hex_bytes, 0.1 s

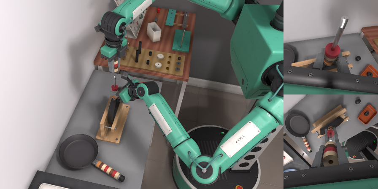R -68 747 819, 0 100 0, 56 0 83, 27. L -69 898 819, -68 57 46, 56 -1 83, 27. Base. Camera 1145, 5 74 67, 100 -6 0

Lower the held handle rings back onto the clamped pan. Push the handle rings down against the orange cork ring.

8007FC85A800800800D6F800800800800800800D71800800800
